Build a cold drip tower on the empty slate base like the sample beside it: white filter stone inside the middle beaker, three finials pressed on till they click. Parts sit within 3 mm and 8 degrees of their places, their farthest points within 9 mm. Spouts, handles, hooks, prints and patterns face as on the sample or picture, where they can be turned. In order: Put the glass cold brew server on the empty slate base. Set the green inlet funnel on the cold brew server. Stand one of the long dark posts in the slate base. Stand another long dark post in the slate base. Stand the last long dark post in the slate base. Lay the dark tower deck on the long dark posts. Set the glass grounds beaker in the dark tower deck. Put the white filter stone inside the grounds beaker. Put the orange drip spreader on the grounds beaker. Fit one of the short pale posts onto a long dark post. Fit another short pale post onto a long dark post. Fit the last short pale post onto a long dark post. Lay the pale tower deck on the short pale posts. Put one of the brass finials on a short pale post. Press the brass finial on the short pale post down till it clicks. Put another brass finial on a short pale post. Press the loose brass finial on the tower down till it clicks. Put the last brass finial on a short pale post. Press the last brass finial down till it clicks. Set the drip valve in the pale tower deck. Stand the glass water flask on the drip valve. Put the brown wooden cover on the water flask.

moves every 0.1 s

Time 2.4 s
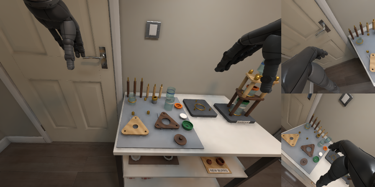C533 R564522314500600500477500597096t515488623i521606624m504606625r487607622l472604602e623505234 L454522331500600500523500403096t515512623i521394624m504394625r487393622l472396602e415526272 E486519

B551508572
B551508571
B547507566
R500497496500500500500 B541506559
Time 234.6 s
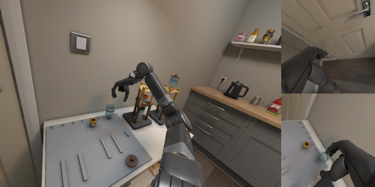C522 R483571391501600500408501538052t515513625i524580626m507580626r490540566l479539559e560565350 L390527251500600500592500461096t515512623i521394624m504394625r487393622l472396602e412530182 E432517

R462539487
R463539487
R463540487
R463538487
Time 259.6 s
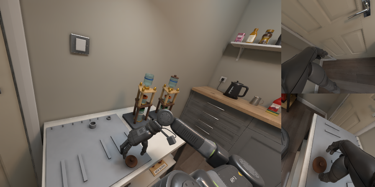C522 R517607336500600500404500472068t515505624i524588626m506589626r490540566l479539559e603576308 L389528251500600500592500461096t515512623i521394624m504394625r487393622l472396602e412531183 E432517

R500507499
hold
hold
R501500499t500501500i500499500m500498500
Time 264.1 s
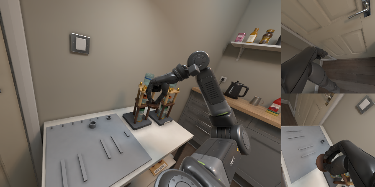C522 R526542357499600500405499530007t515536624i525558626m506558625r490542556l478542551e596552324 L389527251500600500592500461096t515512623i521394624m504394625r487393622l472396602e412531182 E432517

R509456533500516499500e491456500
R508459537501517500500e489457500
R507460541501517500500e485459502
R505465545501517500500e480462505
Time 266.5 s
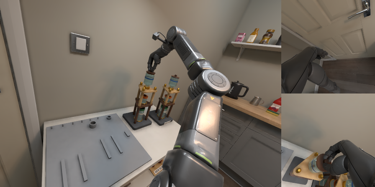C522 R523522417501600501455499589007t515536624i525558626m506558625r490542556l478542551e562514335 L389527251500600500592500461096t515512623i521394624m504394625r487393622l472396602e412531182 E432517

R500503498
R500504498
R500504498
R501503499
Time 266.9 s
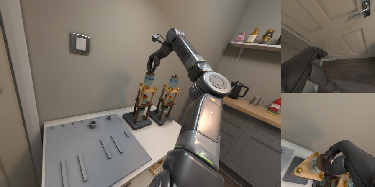C522 R523524417501600501455499589007t515536624i524558626m506558625r490542556l478542551e563515335 L389527251500600500592500461096t515512623i521394624m504394625r487393622l472396602e412531182 E432517

R501503499
R501504499
R501499499
hold
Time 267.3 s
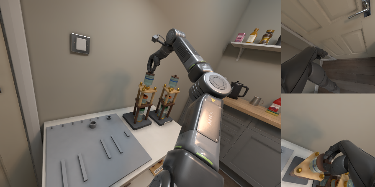C522 R523524418501600501455499589007t515536624i525558626m506558625r490542556l478542551e564516336 L389527251500600500592500461096t515512623i521394624m504394625r487393622l472396602e412531182 E432517

R500499499
hold
Rt501511496i498492497r500501499
hold
Rt501509498i498494498m500497499
Rt500503499i499498499m500499499
Rt501500500i500501500m500501500r500499500
Rt500499500i500501500m500501500
Rt500498500i500502500m500502500
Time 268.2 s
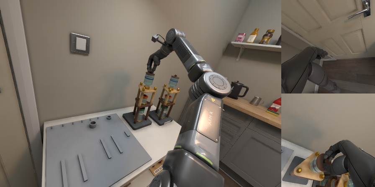C522 R523524417501600501455499589010t515534625i524560626m506559625r490542556l478542551e563515335 L389527251500600500592500461096t515512623i521394624m504394625r487393622l472396602e412531182 E432517

Rt500498500i500502500m500503500
Rt500495500i500506500m500505500r500500501l500500501
Rt500488500i500510500m500510500r500498503l501498503
Rt500482499i500512499m500513500r500499506l501497504
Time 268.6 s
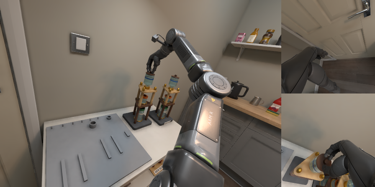C522 R523524417501600501455499589026t515526624i524568626m506567625r490541558l479540553e563516335 L389527251500600500592500461096t515512623i521394624m504394625r487393622l472396602e412531182 E432517

Rt501483499i499509500m500509500r500499504l500499502
Rt500492499r500500503l500499505
Rt500501500r500500502
R501497498t500504501r500500502
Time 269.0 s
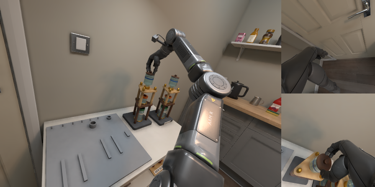C522 R523525417501600501455499589043t515516624i523575626m506574625r490540563l478539558e563516335 L389527251500600500592500461096t515512623i521394624m504394625r487393622l472396602e412531182 E432517

R501491498t500504501r500500502
R502483498r500500502l500500501
R509477495r500500502
R519476490r500500502
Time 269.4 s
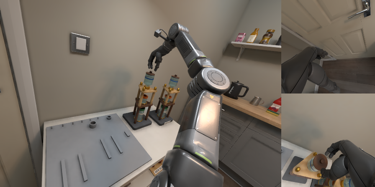C522 R526518416501600501455500589040t515519624i523575626m506574625r490540565l478539559e560512335 L389527251500600500592500461096t515512623i521394624m504394625r487393622l472396602e412531182 E432517

R533482485
R543490481
R548496479
R547498479
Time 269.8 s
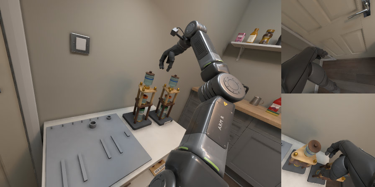C522 R543514409501600502455499589040t515519624i523575626m506574625r490540566l478539559e569514331 L389527251500600500592500461096t515512623i521394624m504394625r487393622l472396602e412531182 E432517

R541498481
R535497483e517504489
R526497487e511501491
R518498491e507501495
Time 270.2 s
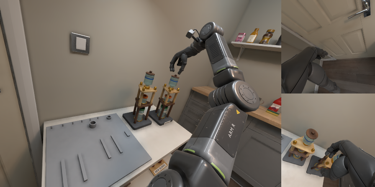C522 R556514403501600501455499589040t515519624i523575626m506574625r490540566l478539559e578517326 L389527251500600500592500461096t515512623i521394624m504394625r487393622l472396602e412531182 E432517

R509499495e503501499
hold
hold
hold
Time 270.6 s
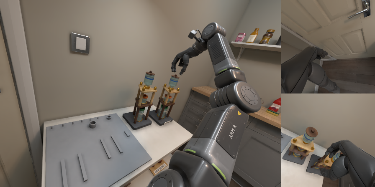C522 R558514403501600501455499589040t515519624i523575626m506574625r490540566l478539559e579517325 L389527251500600500592500461096t515512623i521394624m504394625r487393622l472396602e412531182 E432517

hold
hold
hold
hold
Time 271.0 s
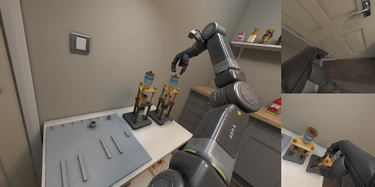C522 R558514403501600501455499589040t515519624i523575626m506574625r490540566l478539559e579517325 L389527251500600500592500461096t515512623i521394624m504394625r487393622l472396602e412531182 E432517

hold
hold
hold
hold
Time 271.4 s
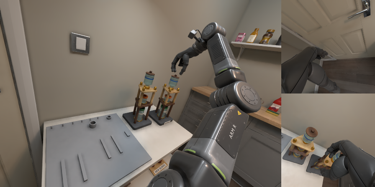C522 R558514403501600501455499589040t515519624i523575626m506574625r490540566l478539559e579517325 L389527251500600500592500461096t515512623i521394624m504394625r487393622l472396602e412531182 E432517

done
